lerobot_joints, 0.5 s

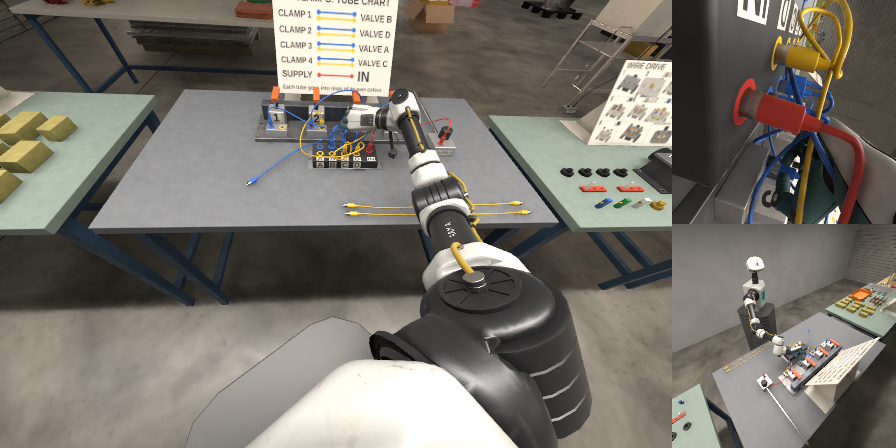R joints 47 47 57 91 -57 -129, 665 -555 66, 87 -26 -43, 31 95 5, 2, tips 16 34 106, 18 56 109, 7 45 62, -10 44 55, -22 42 51. Torso joints 266. Base. Camera 102 -51 503, 43 -38 -82, -59 -80 6
{"j1.pos": 46.6, "j2.pos": 47.3, "j3.pos": 57.0, "j4.pos": 91.2, "j5.pos": -57.1, "j6.pos": -128.9, "grip.pos": 2, "thumb_x.pos": 16.5, "thumb_y.pos": 34.3, "thumb_z.pos": 106.2, "index_x.pos": 18.3, "index_y.pos": 56.5, "index_z.pos": 108.8, "middle_x.pos": 6.8, "middle_y.pos": 45.3, "middle_z.pos": 61.7, "ring_x.pos": -10.2, "ring_y.pos": 43.8, "ring_z.pos": 55.4, "little_x.pos": -21.9, "little_y.pos": 42.2, "little_z.pos": 50.6, "t1.pos": 266.4, "forward.pos": 0.0, "left.pos": 0.0, "turn_left.pos": 0.0}

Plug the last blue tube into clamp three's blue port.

{"j1.pos": 46.9, "j2.pos": 47.8, "j3.pos": 56.0, "j4.pos": 91.8, "j5.pos": -57.5, "j6.pos": -129.8, "grip.pos": 0, "thumb_x.pos": 18.6, "thumb_y.pos": 44.5, "thumb_z.pos": 101.2, "index_x.pos": 20.4, "index_y.pos": 46.1, "index_z.pos": 102.7, "middle_x.pos": 6.8, "middle_y.pos": 45.3, "middle_z.pos": 62.7, "ring_x.pos": -10.2, "ring_y.pos": 43.6, "ring_z.pos": 55.2, "little_x.pos": -21.7, "little_y.pos": 42.1, "little_z.pos": 50.2, "t1.pos": 266.4, "forward.pos": 0.0, "left.pos": 0.0, "turn_left.pos": 0.0}
